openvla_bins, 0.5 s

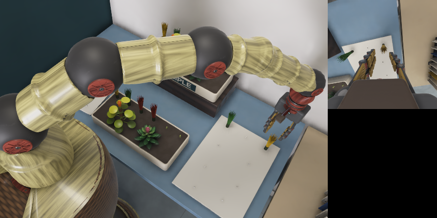R 417 83 1062, -4 58 81, 70 60 -39, 46. Base. Camera 1053, 3 -58 -82

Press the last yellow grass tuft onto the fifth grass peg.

134 133 132 128 124 123 89 128 128 128
